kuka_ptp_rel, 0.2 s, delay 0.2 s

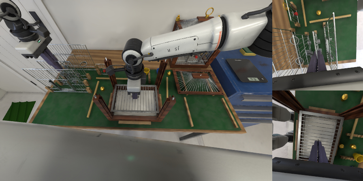R joints 100 2 -111 93 -80 70 -8, 390 45 906, 0 -1 -100, 100 9 0, 3. L joints 104 70 -106 87 -86 86 -69, 473 464 974, 3 0 -100, -99 -10 -3, 3. Torso joints 395. Base. Head 7 57. Camera 139 8 1351, 54 7 -84, 12 -99 0

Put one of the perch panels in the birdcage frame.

R: PTP_REL {A1 -1.29, A2 -0.45, A3 -0.96, A4 -0.73, A5 -1.05, A6 -0.98, A7 0.10}
R: GRIP(0.0)
L: GRIP(0.3)
